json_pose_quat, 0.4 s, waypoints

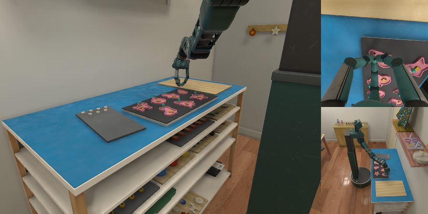R 523 -447 843, 0 0 -100, -90 43 0, 7, tips 0 -11 152, 10 6 152, -11 6 152. Base. Camera -139 509 1115, 61 -71 -34, -76 -65 -1
{"arm": {"position": [0.523, -0.447, 0.843], "rotation": [0.000, 0.534, -0.846, -0.002], "gripper": 0.007, "thumb": [0.000, -0.011, 0.152], "index": [0.010, 0.006, 0.152], "middle": [-0.011, 0.006, 0.152]}, "base": [0.000, 0.000, 0.000]}

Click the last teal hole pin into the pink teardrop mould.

{"arm": {"position": [0.522, -0.448, 0.832], "gripper": 0.000, "thumb": [0.000, 0.003, 0.144], "index": [-0.008, -0.005, 0.140], "middle": [0.007, -0.005, 0.140]}}
